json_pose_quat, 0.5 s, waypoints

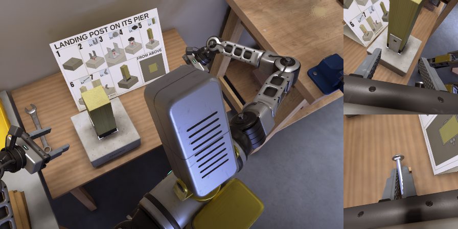R 413 -338 827, 18 69 -71, 97 -25 0, 8. L 425 195 1041, 8 -82 -57, -100 -9 0, 71. Base. Camera -3 219 1914, 26 -35 -90, -69 -72 7
{"right": {"position": [0.413, -0.338, 0.827], "rotation": [0.234, -0.731, -0.565, -0.304], "gripper": 0.008}, "left": {"position": [0.425, 0.195, 1.041], "rotation": [0.311, 0.656, -0.597, 0.341], "gripper": 0.071}, "base": [0.000, 0.000, 0.000]}

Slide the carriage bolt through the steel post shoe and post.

{"right": {"position": [0.409, -0.331, 0.836], "rotation": [0.236, -0.728, -0.568, -0.303], "gripper": 0.000}, "left": {"position": [0.420, 0.188, 1.036], "rotation": [0.320, 0.652, -0.593, 0.348], "gripper": 0.067}}
